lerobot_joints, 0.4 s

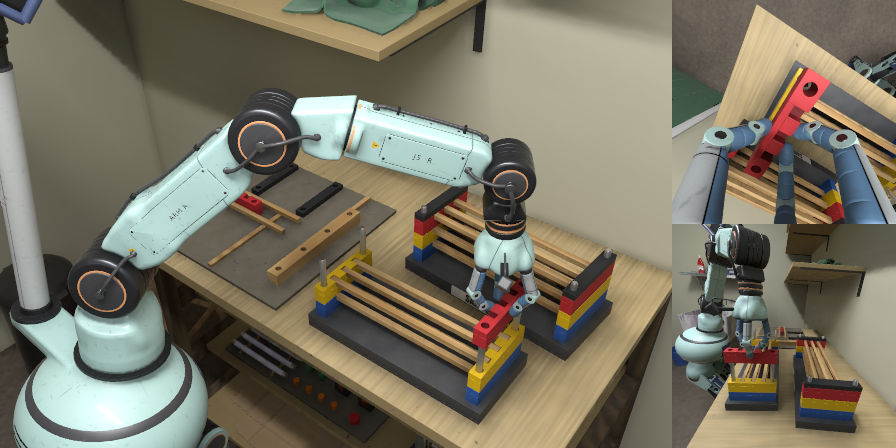R joints 54 36 64 6 71 -147, 352 -502 210, 0 -7 -100, -3 100 -7, 24, tips 0 -24 147, 14 12 145, -14 12 144. Torso joints 220. Base. Camera -426 -884 1033, 57 55 -61, 67 -74 -4
{"j1.pos": 54.4, "j2.pos": 35.7, "j3.pos": 63.9, "j4.pos": 6.3, "j5.pos": 71.5, "j6.pos": -147.3, "grip.pos": 17, "thumb_x.pos": 0.0, "thumb_y.pos": -23.7, "thumb_z.pos": 147.1, "index_x.pos": 13.5, "index_y.pos": 11.5, "index_z.pos": 144.6, "middle_x.pos": -14.2, "middle_y.pos": 11.5, "middle_z.pos": 144.5, "t1.pos": 220.2, "forward.pos": 0.0, "left.pos": 0.0, "turn_left.pos": 0.0}

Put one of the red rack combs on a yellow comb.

{"j1.pos": 54.2, "j2.pos": 35.8, "j3.pos": 66.0, "j4.pos": 6.3, "j5.pos": 69.1, "j6.pos": -147.4, "grip.pos": 6, "thumb_x.pos": 0.0, "thumb_y.pos": -13.1, "thumb_z.pos": 142.8, "index_x.pos": 9.7, "index_y.pos": 5.3, "index_z.pos": 141.8, "middle_x.pos": -10.2, "middle_y.pos": 5.4, "middle_z.pos": 142.0, "t1.pos": 220.3, "forward.pos": -0.1, "left.pos": 0.0, "turn_left.pos": 0.0}
